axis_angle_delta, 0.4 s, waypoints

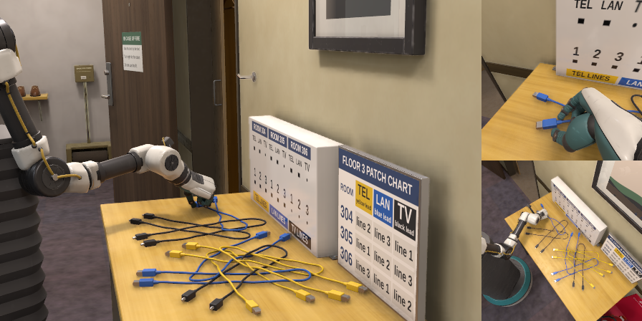R 562 -247 14, 31 45 -84, 83 -56 0, 8, tips 16 30 124, 16 63 125, 7 43 66, -10 41 59, -22 40 53. Base. Camera -635 -1648 496, 68 70 -19, 71 -70 -2

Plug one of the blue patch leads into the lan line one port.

position: 0.6 0.8 0.0; rotation: -0.04 -0.01 1.00 8.4; gripper: 0.0; thumb: -0.2 0.6 0.0; index: 0.0 -0.7 0.0; middle: 0.0 0.0 0.8; ring: 0.0 -0.1 0.7; little: 0.1 -0.2 0.7
base: 0.0 0.0 0.0
